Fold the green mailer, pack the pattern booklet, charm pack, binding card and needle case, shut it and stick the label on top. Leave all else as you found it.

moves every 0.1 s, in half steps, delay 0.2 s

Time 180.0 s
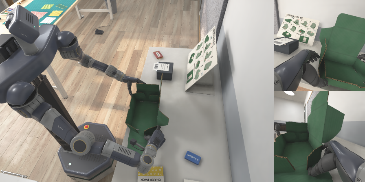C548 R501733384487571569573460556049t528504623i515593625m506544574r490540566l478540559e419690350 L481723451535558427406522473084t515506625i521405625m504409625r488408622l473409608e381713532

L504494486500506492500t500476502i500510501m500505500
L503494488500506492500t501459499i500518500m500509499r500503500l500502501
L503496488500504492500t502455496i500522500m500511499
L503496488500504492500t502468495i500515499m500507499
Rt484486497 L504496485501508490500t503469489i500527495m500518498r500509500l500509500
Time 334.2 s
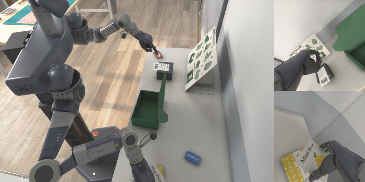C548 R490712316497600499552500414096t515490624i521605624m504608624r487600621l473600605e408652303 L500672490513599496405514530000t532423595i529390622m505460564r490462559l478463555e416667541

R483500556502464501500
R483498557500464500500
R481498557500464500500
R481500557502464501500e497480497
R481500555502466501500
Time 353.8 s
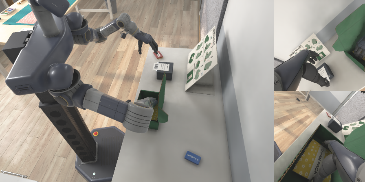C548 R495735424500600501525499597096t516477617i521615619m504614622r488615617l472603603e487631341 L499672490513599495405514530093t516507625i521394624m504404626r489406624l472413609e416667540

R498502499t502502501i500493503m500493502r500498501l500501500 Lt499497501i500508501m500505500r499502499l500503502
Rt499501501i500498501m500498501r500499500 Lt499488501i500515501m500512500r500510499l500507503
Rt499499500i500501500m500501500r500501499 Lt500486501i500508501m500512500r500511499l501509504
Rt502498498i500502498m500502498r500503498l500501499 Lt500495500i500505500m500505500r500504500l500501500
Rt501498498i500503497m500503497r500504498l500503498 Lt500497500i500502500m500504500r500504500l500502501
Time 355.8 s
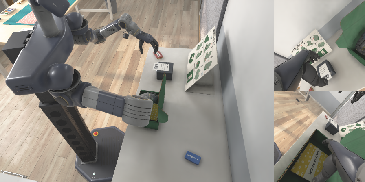C548 R495721423500600500525500597096t515470613i521623613m504624614r488624610l471620590e486613343 L502679500510599497403511521074t515497625i521409626m504408625r488408621l472407608e411671539

R459458437499516502500e447492413 L521554584502478507500e493506496
R461478413499524502500e425522387 L520554582502478507500e499506498
R464488403500532500500e406532386 L520554582502478507500e505504497
R470494401500538500500e389534396 L522554582501480504500e509502498
R477498399500542500500e373530408 L523554585501480504500
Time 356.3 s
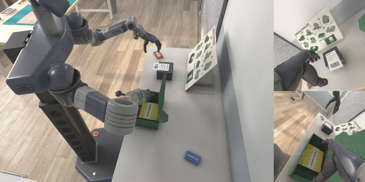C548 R486708409500600500540500592096t515470613i521623613m504624614r488624610l471620590e468612318 L508695525503600499400503500074t515497625i521409626m504408625r488408621l472407608e409672538

R481500400500544500500e370520430 L525554585501480502500
R485500401498546501500 L527554584502480501500
R501502405498548501500 L527556584500480500500
R519504414500548500500 L528556582501482498500
R541506422500548500500 L530554582502482499500
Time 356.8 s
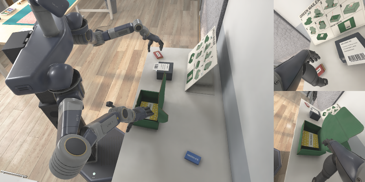C548 R481707381500600500574500567096t515470612i521623613m504624614r488624610l471620590e432618300 L515711549499600499402499481074t515497625i521409626m504408625r488408621l472407608e414672537

R560508431500548500500 L527550578502482499500
R569508436498550499500 L517530546
R570508438498550499500e509542498 L507508514501496498500
R572508440500548500500 Le499496504
R575508445500548500500
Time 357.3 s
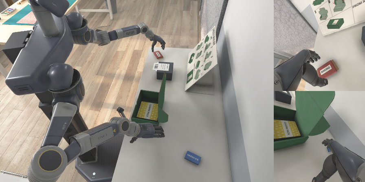C548 R496710361500600500597500526096t515470613i521623613m504624614r488624610l471620590e424627298 L521723567499600499405499468074t515497625i521409626m504408625r488408621l472407608e422671537

R580512455498544499500
R585518469498540499500
R593522485499536498500e580546526
R596524497499534498500e592544537
R596526503498534499500e593542546
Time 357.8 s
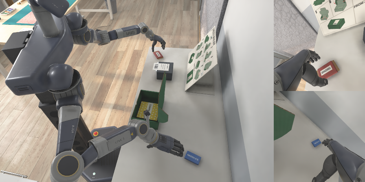C548 R519714349499600500599501483096t515470612i521623613m504624614r488624610l471620590e439640302 L521723567500600500405500468074t515497625i521409626m504408625r488408621l472407608e422670537

R598528503499532498500e591536553
R598526503499532498500e589530561
R590524503499530498500e581524563
R555516504499518498500
R518504503
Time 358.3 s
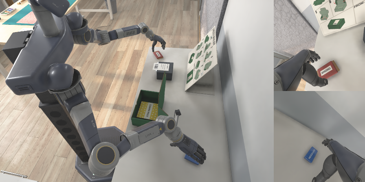C548 R546721349499600500588501452096t515470612i521623613m504624614r488624610l471620590e463649317 L522723567500600500405500468074t515497625i521409626m504408625r488408621l472407608e422670537

hold
hold
hold
hold
R501500498
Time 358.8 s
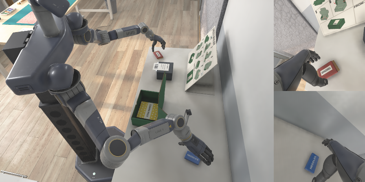C548 R551723349500600500585500448096t515470612i521623613m504624614r488624610l471620590e465649319 L521723567500600499405500468074t515497625i521409626m504408625r488408621l472407608e421670537

R501498498 L500498500
hold
hold
L498498499
hold
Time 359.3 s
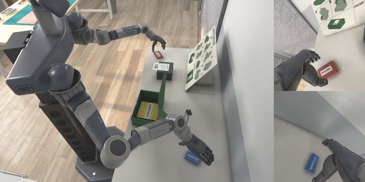C548 R551723349500600500586500448096t515470612i521623613m504624614r488624610l471620590e465649319 L522723567500600499405500468074t515497625i521409626m504408625r488408621l472407608e422670537

R499508498t500507504i500492506m500491506r500492506l501492508 L498510499
R497526497t500512507i500488508m500488508r500488508l501488510 L499528498
R497536497i500488508m500488508r500488508l501488509 L501538498
R497534497t500507504i500488507m500488507r500488506l500490507 L501536498
R497530497i500489505m500488504r500489504 L499530498
R498526499t500504502i500492503m500490502r500490502l499497502 L498524499
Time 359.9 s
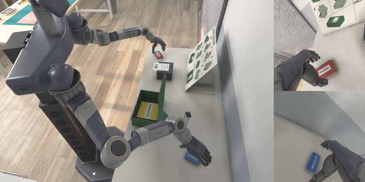C548 R551728348500600500586500448096t515480619i521612621m504612622r488612619l473605602e465653320 L522729567500600499405500468074t515497625i521409626m504408625r488408621l472407608e423672535

R498522499t500506503m500496500r500496501e508508510 L498520499
R498520499t500510504i500498500m499498500r500498500e506504508 L498518499
R499516498t501509502i500493501m500497500 L498514499
R498508499t501500500i500499500m500499500
Rt500502500
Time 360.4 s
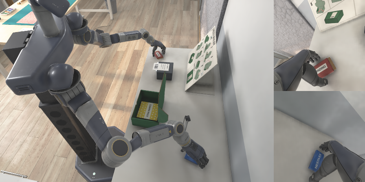C548 R551735348500600500586500448096t515490623i521601625m504601625r488601622l472600605e466656322 L522736567500600499405500468074t515497625i521409626m504408625r488408621l472407608e424674534

hold
hold
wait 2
R496498499
Lm499500501
hold
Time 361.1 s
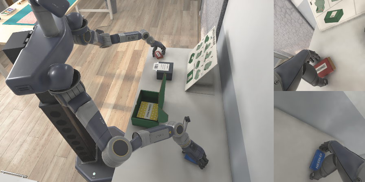C548 R551736348500600500586500448092t515494624i521600625m504600625r488601621l472600605e465656322 L522736567500600500405500468074t515497625i521409626m504409625r488408621l472407608e424674534

hold
Rt500506500i500494500m500494500r500495500l500496502 Lt500497500i500504500m500505500r500506500l500509502
hold
Rt500506500i500494500m500494500r500495500l500496502 Li500504500r500505500l500508501
Rt500506500i500494500m500495500r500495500l500496502 Lt500497500i500504500m500505500r500505500l500504500
Rt500507500i500494500m500495500r500495500l500496502 Lt500497500i500504500m500505500r500505500l500504500
